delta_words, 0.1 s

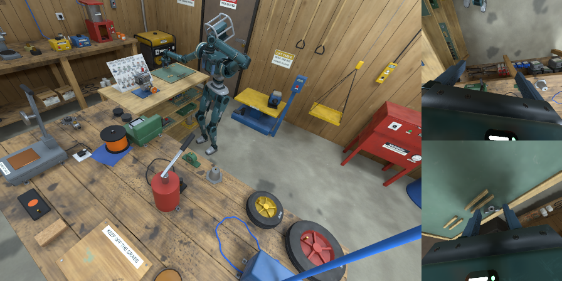R -496 993 2384, -16 94 30, -89 -1 -46, 48. L 41 536 1310, -1 100 0, 57 0 -82, 110. Base. Camera 1887, 8 69 72, 99 -12 0

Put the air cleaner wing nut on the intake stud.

R down 1 L right 0 B500500500
